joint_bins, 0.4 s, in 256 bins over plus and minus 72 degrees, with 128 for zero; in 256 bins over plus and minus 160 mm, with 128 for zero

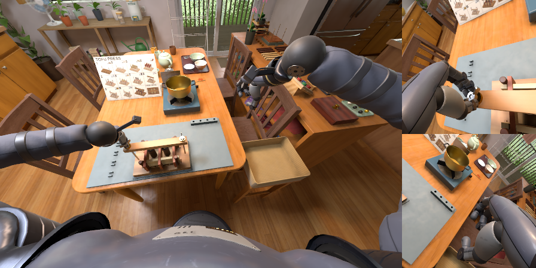R joints 90 47 -76 117 70 -76 45, 518 -119 379, 0 0 -100, 90 43 0, 22, tips 17 21 106, 17 73 108, 6 44 74, -10 40 66, -21 39 60. L joints 80 79 -103 134 36 -84 108, 413 365 200, 1 0 -100, -73 -69 0, 9, tips 15 -32 124, 23 -55 126, 6 -56 126, -10 -43 56, -22 -42 51. Torso joints 749. Base. Camera 123 6 702, 59 5 -80, 8 -100 0

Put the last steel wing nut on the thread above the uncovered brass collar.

128 128 128 128 128 128 128 59 128 128 128 128 128 128 128 128 128 128 128 128 128 128 128 126 149 130 125 133 183 57 0 128 128 128 128 128 128 128 128 128 128 128 128 128 128 128 128 128 128 128
